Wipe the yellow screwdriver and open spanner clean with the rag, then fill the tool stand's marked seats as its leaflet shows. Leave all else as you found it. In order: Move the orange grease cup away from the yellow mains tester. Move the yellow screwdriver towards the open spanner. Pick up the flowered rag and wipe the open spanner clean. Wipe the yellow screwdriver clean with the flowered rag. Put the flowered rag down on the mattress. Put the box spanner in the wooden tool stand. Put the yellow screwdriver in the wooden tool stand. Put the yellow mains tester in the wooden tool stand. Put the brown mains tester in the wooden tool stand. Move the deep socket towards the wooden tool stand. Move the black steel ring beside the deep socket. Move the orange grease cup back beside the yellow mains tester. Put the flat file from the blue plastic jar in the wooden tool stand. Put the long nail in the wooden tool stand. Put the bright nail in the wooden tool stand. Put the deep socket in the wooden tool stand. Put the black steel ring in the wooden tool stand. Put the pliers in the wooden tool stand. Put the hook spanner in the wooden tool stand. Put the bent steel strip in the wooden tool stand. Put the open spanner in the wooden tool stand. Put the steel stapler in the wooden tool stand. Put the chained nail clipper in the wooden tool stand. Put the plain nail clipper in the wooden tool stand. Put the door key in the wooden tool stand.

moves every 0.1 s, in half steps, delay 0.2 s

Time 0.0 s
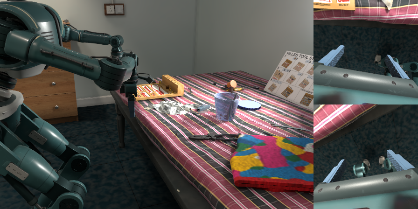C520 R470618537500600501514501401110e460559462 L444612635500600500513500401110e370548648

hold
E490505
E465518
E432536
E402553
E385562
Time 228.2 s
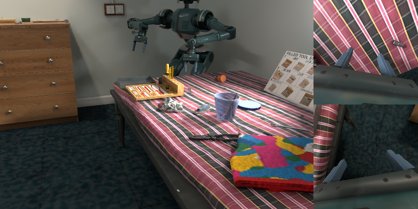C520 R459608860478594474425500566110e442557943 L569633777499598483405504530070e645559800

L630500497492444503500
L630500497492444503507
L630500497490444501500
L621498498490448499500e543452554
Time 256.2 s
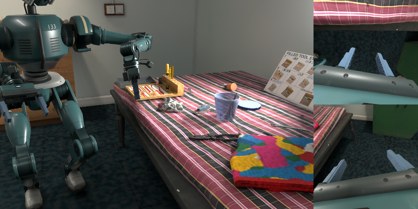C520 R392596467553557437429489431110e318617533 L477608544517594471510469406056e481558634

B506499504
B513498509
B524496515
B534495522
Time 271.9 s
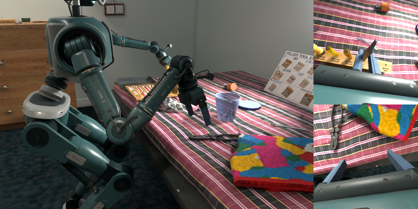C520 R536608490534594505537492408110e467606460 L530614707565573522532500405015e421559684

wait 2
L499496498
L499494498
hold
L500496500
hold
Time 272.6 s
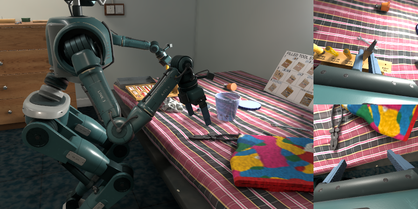C520 R536608490534594505537492408110e467606460 L530614707565573522532500405015e421559684

hold
L500500500
L500504500
L500510500
L499512498
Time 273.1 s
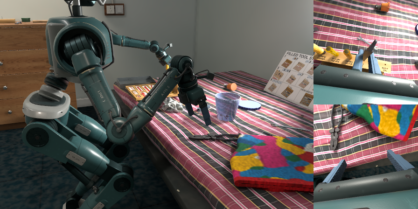C520 R536608490534594505537492408110e467606460 L530613707565573522532500405015e421558684

L497512499
L500500500500500500500
hold
hold
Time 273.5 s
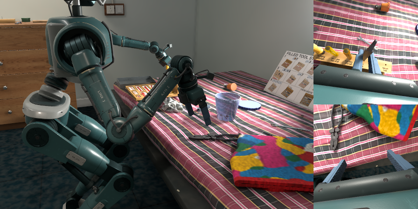C520 R536608490534594505537492408110e467606460 L530614707566572522532500405015e421559684

hold
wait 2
L497496499
L497494499
L498494501
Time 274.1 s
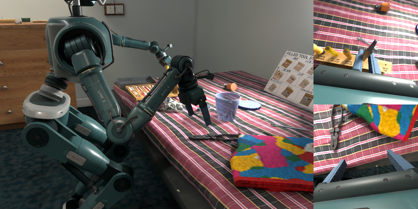C520 R536608490534594505537492408110e467606460 L530614707565572522532500405015e421559684

L500498500498502501500
hold
L502498499500500500500
hold
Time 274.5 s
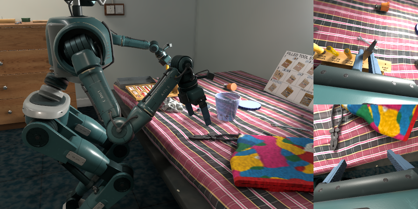C520 R536608490534594505537492408110e467606460 L530613707565573521531500405015e421558684

L500500500
hold
L498504501
L500510500
L500512500
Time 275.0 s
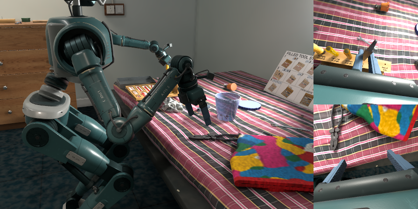C520 R536608490534594505537492408110e467606460 L530613707565573521531500405015e421558684

L500512500
L498510501
L500512500
L500512500
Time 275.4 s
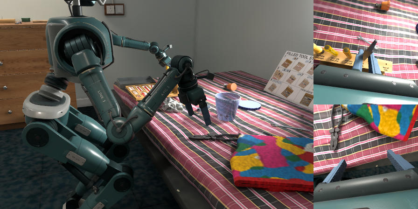C520 R536608490534594505537492408110e467606460 L530616707565573521531500405015e421559684

L499510498
L499510498
L499512498
L500512500
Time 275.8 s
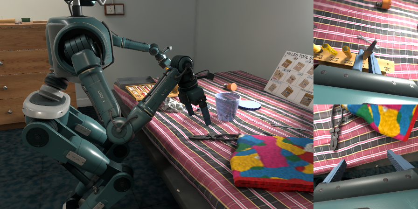C520 R536608490534594505537492408110e467606460 L530618707565573521531500405015e422560684

L500510500
L500510500
L500512500
L500512500
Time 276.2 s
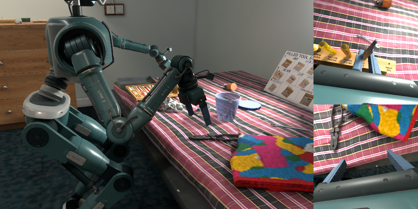C520 R536608490534594505537492408110e467606460 L530621707565573521531500405015e422561683

L498510501
L498510501
L500512500
L500512500
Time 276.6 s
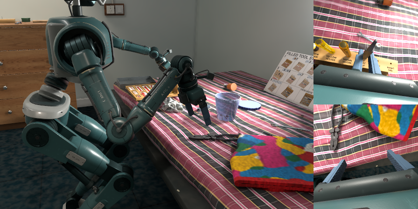C520 R536608490534594505537492408110e467606460 L530623707565573521531500405015e423562683

L500510500
L500512500
L499512498
L499514498
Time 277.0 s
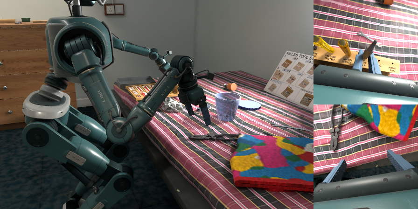C520 R536608490534594505537492408110e467606460 L530625707565573521531500405015e423563683

L500514500
L500500500500500500500
hold
hold
